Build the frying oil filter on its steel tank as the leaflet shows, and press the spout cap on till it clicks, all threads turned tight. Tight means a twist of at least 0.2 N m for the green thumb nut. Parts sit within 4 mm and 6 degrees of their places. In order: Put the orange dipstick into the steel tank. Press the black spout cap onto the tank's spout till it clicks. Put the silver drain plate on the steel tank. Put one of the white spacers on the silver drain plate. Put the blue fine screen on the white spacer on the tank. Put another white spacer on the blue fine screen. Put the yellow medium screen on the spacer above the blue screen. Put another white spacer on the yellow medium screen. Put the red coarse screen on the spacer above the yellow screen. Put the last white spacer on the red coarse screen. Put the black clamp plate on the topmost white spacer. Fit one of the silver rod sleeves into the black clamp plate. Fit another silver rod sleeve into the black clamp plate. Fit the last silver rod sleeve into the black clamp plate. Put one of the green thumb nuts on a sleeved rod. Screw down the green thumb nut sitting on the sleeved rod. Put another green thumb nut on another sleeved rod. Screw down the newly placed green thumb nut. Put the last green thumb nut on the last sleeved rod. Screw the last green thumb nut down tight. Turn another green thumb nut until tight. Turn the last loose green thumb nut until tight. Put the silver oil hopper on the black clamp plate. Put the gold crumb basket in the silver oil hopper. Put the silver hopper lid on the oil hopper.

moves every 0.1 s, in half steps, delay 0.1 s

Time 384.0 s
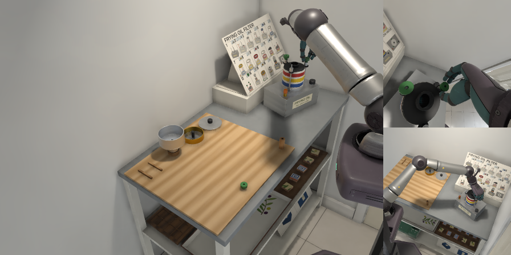C536 R621664600499600499574501567030t515524624i524569626m507570625r490540562l478539555e587585497

R500500496502386500500r500500502
R498498498502388500500r500500502
R498494498504392500500r500500502
R498490500504422502500r500500502l500500501
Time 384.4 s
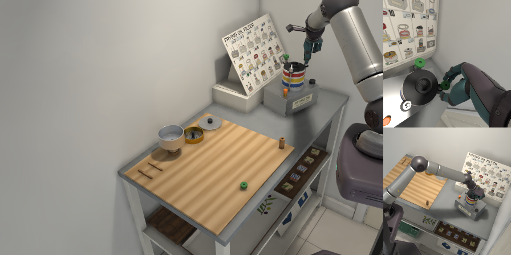C536 R621665600500600498518502598030t515524624i524570625m507570625r490540565l479539559e610572495

R500488500504458502500
hold
hold
R500498498
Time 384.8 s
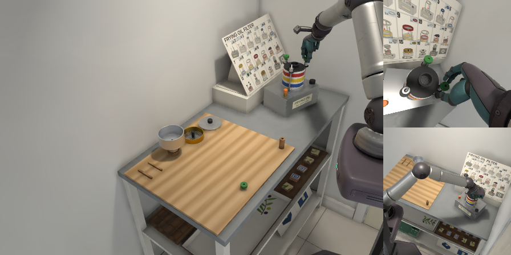C536 R621664600500600500500500600030t515524624i524570625m507570625r490540566l479539560e620570494

hold
R500484496t500497500i500503500m500503500
R500456496
R491430483500496500500
R475418456500492500500
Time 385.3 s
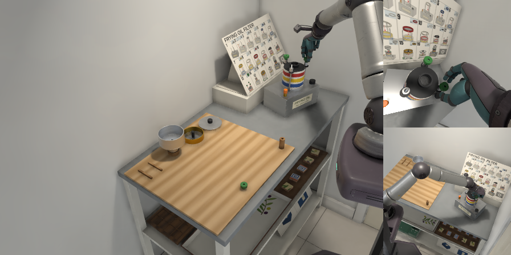C536 R620662600500600500500500600035t515522624i524572625m507572625r490540566l479539560e620569494

R456436425500488500500
R442470404500482500500
R436506393500474500500
R433530391500466500500
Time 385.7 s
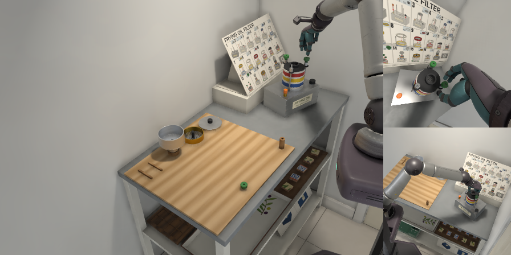C536 R614651590500600500493500600036t515521624i524573625m507573625r490540566l479539560e619560483

R433542391500462500500
R435548391500460500500
R435548391500460500500
R433550391498460500500
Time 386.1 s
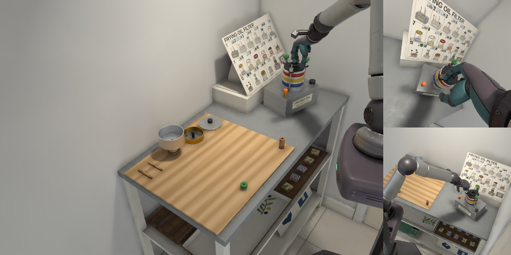C536 R601658569500600500470500595036t515521624i524573625m507573625r490540566l479539560e625553474

R433548391498460500500
R433550391498460500500
R434548393500460502500
R434550393500460502500
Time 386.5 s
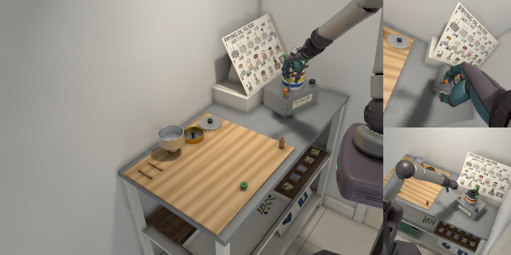C536 R591666553501600500450500587036t515521624i524573625m507573625r490540566l479539560e630553472

R434550393500460502500
R434550393498460500500
R433548391498460500500
R433548391500460500500
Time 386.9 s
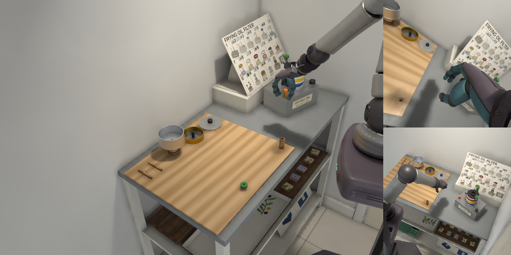C536 R579675535500600500431500573036t515521624i524573625m507573625r490540566l479539560e636555474

R433550391500460502500
R434550393500460502500
R434550393498460502500
R434550393500460500500
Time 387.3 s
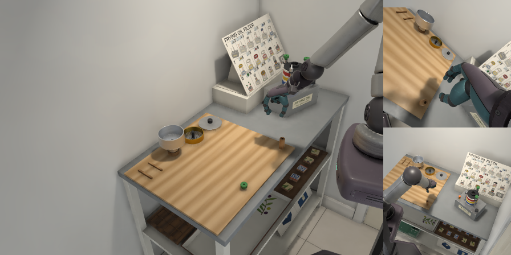C536 R567683517500600500416500554036t515521624i524573625m507573625r490540566l479539560e637560481

R434550393500460500500
R434550393500460500500
R436548393500460500500
R435548391500460500500
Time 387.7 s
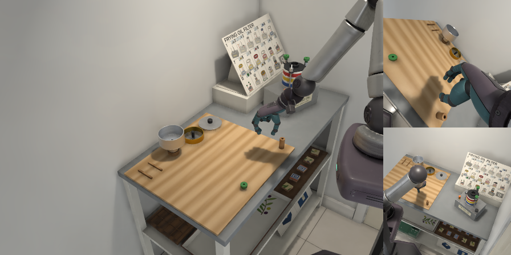C536 R555692498500600500405500532036t515521624i524573625m507573625r490540566l479539560e629566490

R435550391500462500500
R435550391500464500500
R436550393500468500500
R436548393500474502500
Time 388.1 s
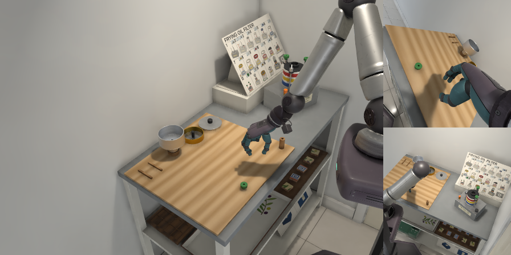C536 R542702478500600500400500507036t515521624i524573625m507573625r490540566l479539560e608575497

R440546400500480502500
R449538416
R463528439500494500500
R481514463
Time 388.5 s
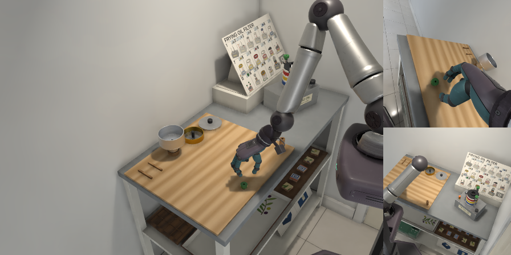C536 R533709463500600500400500497036t515521624i524573625m507573625r490540566l479539560e593581497

hold
hold
hold
hold
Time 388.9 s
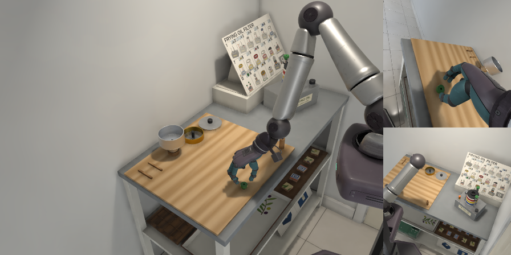C536 R530711459500600500400500496036t515521624i524573625m507573625r490540566l479539560e587583496

hold
R502500502
hold
R502500502
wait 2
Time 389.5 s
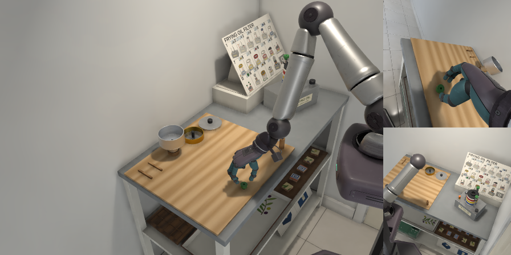C536 R530711459500600500400500496036t515521624i524573625m507573625r490540566l479539560e588583496

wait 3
R502514500
R502530498e492538521
R502536498
R502530500
